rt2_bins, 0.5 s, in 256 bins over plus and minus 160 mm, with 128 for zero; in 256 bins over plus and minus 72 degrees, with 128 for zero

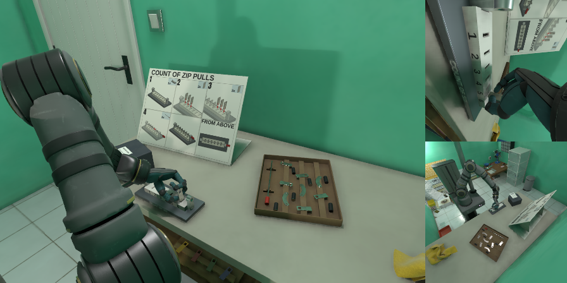R 345 189 36, 2 -74 -68, 100 1 2, 5, tips 16 26 91, 15 49 92, 6 38 55. Base. Camera -45 -219 507, 70 53 -48, 58 -81 -5

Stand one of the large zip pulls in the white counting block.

0 128 128 124 128 128 128 255 128 128 128 128 128 128 128 128 128 128 128 128
